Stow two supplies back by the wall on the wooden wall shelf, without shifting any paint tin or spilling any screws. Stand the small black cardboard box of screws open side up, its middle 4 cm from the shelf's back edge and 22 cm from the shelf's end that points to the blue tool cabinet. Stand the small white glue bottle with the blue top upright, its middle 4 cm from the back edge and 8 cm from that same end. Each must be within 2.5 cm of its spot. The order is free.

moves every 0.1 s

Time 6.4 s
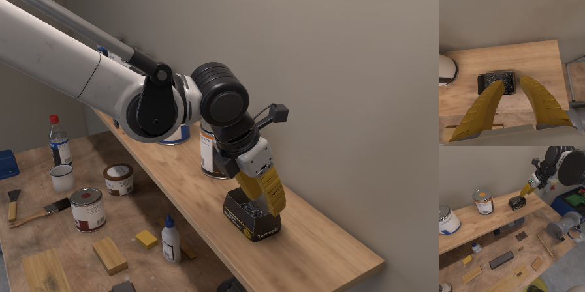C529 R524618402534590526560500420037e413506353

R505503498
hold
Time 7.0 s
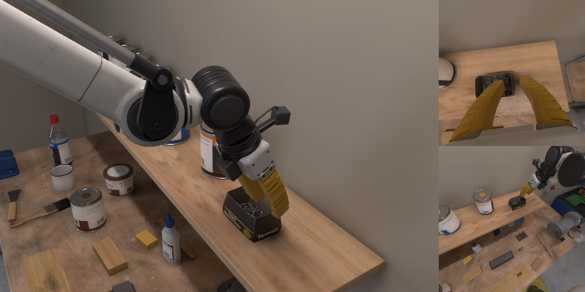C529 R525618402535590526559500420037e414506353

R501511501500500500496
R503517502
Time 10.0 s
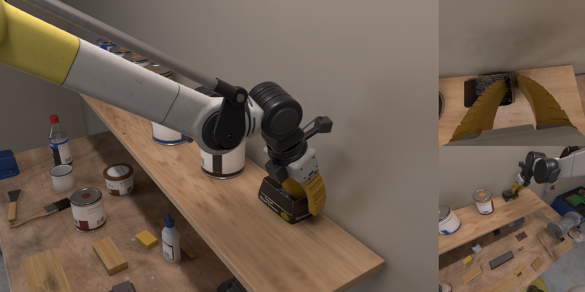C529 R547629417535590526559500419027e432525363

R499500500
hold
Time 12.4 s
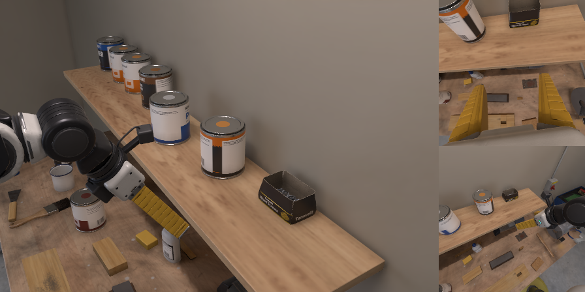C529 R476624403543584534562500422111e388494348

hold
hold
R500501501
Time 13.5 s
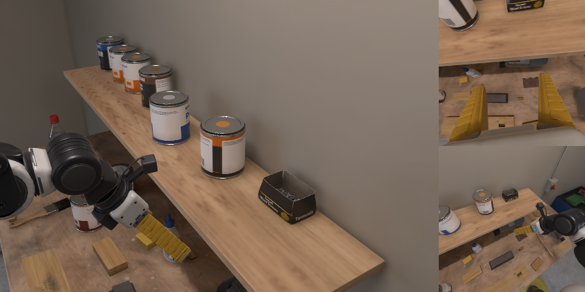C529 R476639403543584534562500422111e390508349

R499521500e499522500
R500522500e500522500
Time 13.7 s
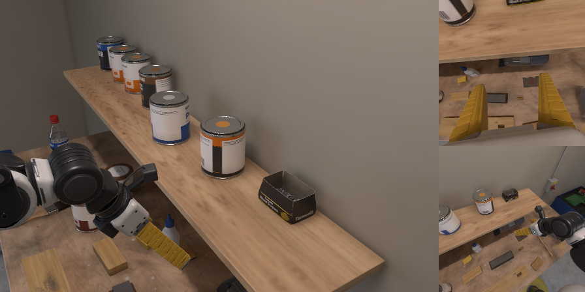C529 R476643403542584534562500422111e390513349

R500523500e500522500
R500521500e499521500
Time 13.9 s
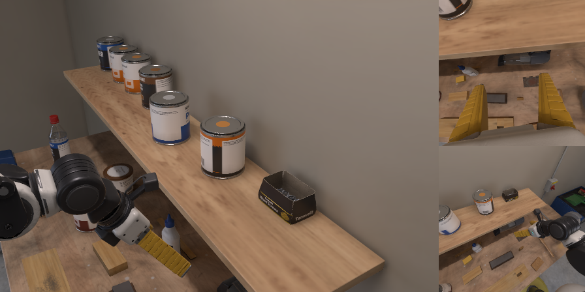C529 R476648403542584534562500422111e390517349

R500520500e499521500
R500521500e499522499
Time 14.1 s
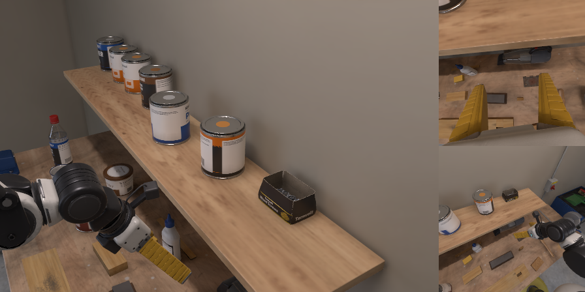C529 R476652403542584534562500422111e390522349

R500522500e500523500
R500523500e500523500
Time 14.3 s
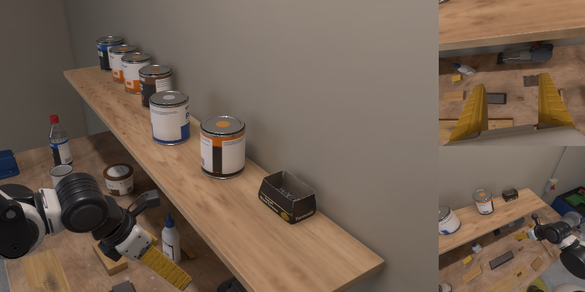C529 R476657403542584534562500422111e390526349

R500523500e501523500
R500522500e500522500
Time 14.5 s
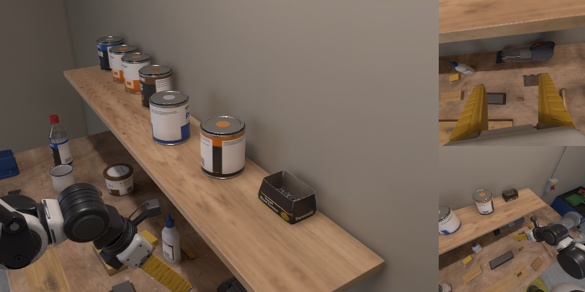C529 R476662403542584534563500422111e390531349

R500520500e498521499
R500516500e494519497
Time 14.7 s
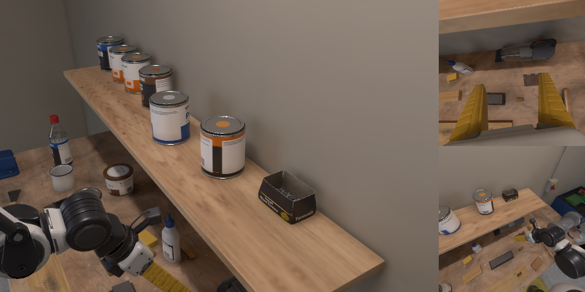C529 R476666403542584534562500422111e390536349

R500510500e495514497
hold
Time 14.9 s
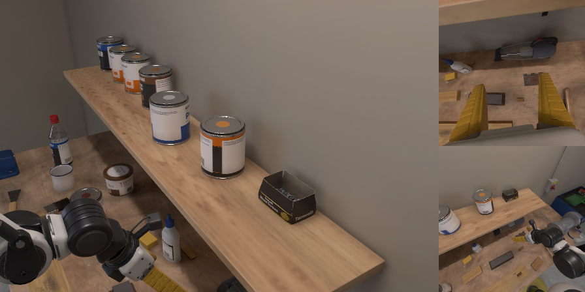C529 R476669403542584534562500422111e388539348

R500501500
hold
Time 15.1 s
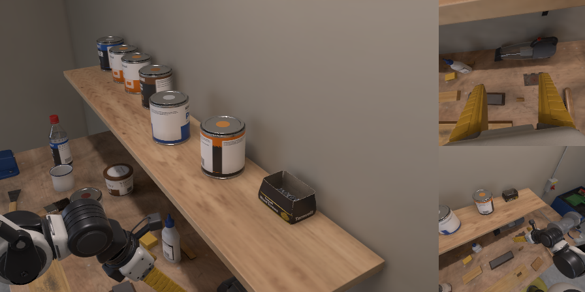C529 R476668403542584534562500422111e388539348

hold
hold
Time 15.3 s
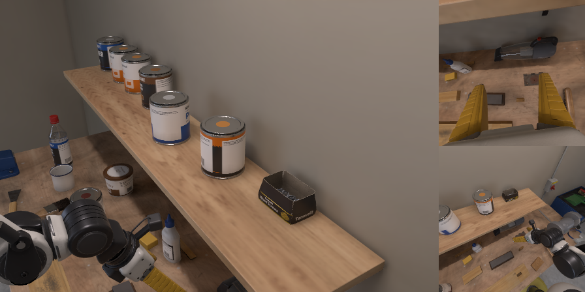C529 R476669403542584534562500422111e388539348

R495502507
R489505516
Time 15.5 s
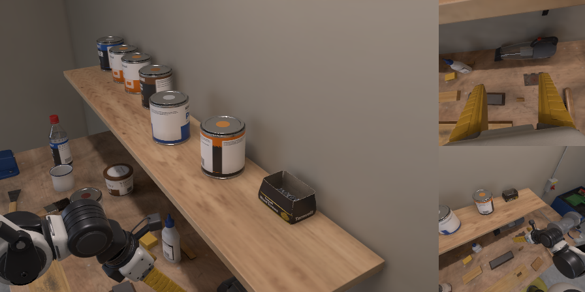C529 R475669404542584534563500422111e388539349

R482508529
R477511539
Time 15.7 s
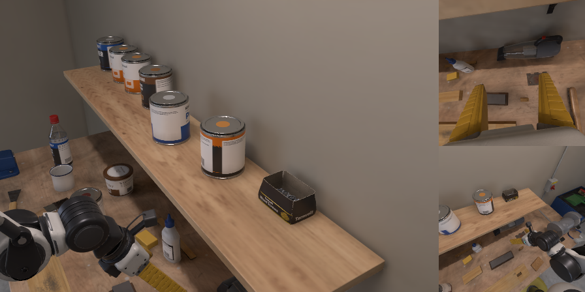C529 R472670409543584534562500422111e389540351

R472512545501499499500
R470513548
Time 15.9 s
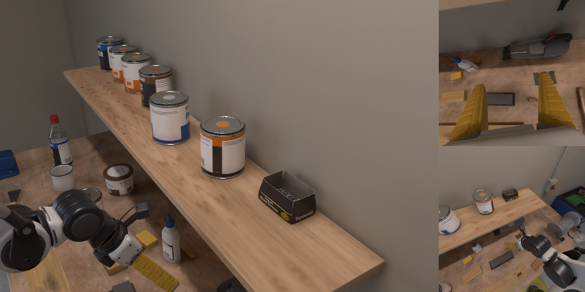C529 R466673418543583534562500422111e390541356

R470512548
R470513548
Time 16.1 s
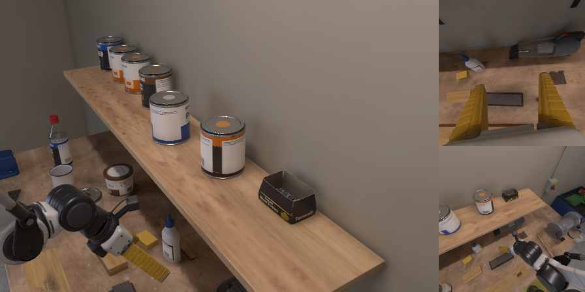C529 R460675428544583534563499422111e390543362

R470513548501499500500
R471513547
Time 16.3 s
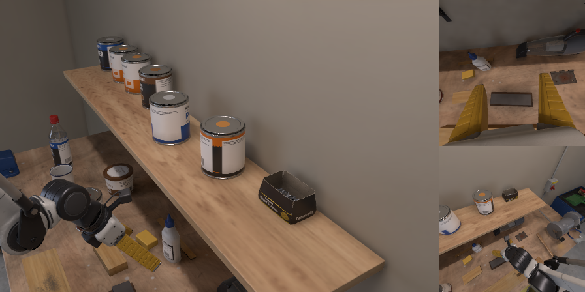C529 R454678438544583535563499422111e390545368

R472514548501499500500
R475515549
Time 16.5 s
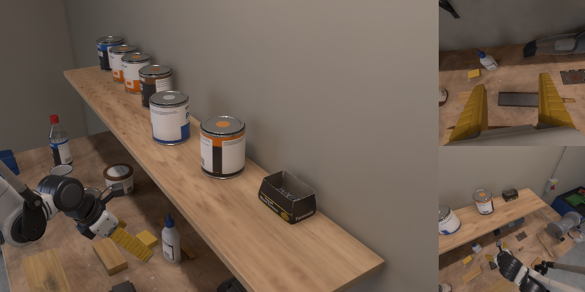C529 R448681448545582535563499422111e389548375

R480519551501499500500
R487522550
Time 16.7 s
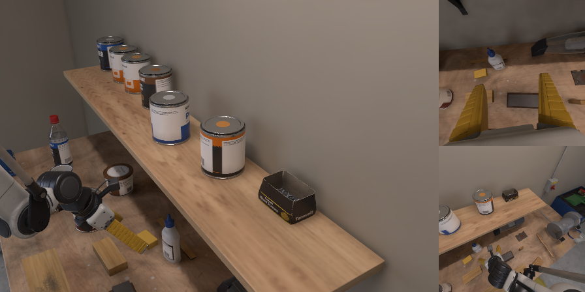C529 R444685458545582536563499422111e389552383

R498526548501499500500
R508529546501499500500
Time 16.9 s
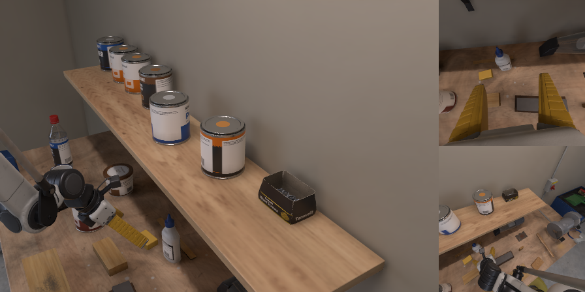C529 R443690468545582536563499423111e390558391

R517530541502499500500
R522529534
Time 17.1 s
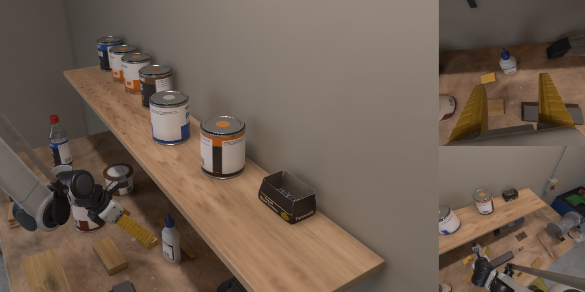C529 R446696477545581537564500423111e392565398

R521522523
R515515514
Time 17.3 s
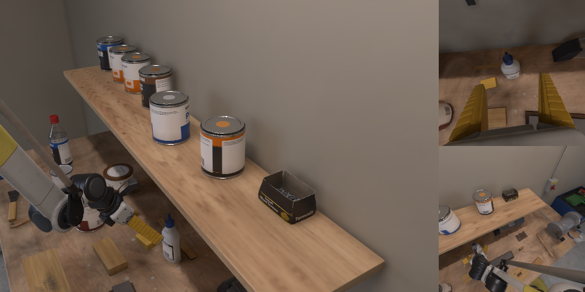C529 R451701483545581537564500423111e396571402

R507506506
R503501502
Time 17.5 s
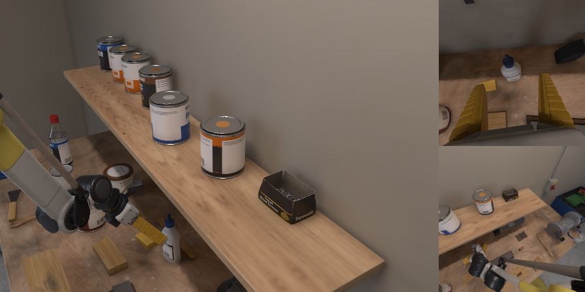C529 R452703484545581537564500423111e397573403

R501500500
hold
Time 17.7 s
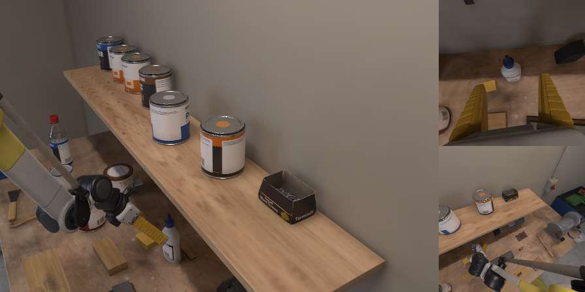C529 R453703484545581538564500423111e397573403

R501501500
R503506503
